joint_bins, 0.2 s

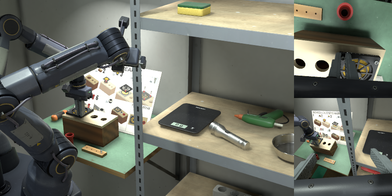R joints 5 -37 -10 105 23 70 128, 298 -283 480, 72 48 -50, 51 -86 -9, 110. L joints -16 36 -8 95 -19 55 30, 487 149 123, 0 0 -100, -15 99 0, 8. Torso joints 480. Base. Camera -610 -1095 876, 72 57 -39, 62 -79 -2

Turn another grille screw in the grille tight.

128 128 128 128 128 128 128 255 141 128 147 127 115 133 53 0 128 128 128 128
